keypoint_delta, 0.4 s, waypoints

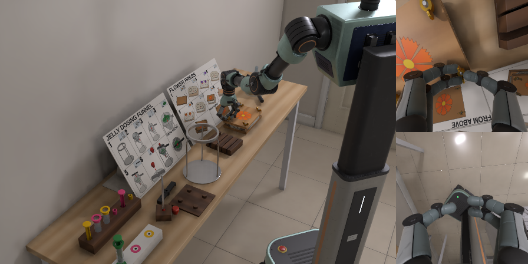R 900 1122 1831, -2 100 1, 85 2 -53, 19, tips 0 -18 129, 12 17 130, -12 18 131. L 158 1180 1875, 0 100 0, -84 -1 -54, 3, tips 0 11 129, 12 -13 130, -12 -5 130. Base. Camera 1229, 0 56 83, 100 -1 0

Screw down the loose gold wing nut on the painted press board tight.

R500500500t500499500i500500500m500500500 L500501499504499519500499481t500491495i500507497m500505497 B500500500
